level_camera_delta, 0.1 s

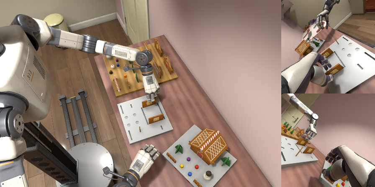R -33 959 360, 38 74 56, 43 -67 60, 30, tips 15 24 124, 21 69 126, 4 69 125, -12 70 122, -27 72 109. L -26 976 682, -1 100 0, -27 -1 96, 21, tips 15 -29 124, 23 -65 125, 5 -64 125, -10 -40 66, -22 -39 59. Base. Camera 1070, -6 81 59, 100 7 0

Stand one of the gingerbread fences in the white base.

R500500500500500500501t500499500i500499500r500501500l500500500 L499490523499486500501t500501500i500499500m500499500r500500500l500500500 B500500500
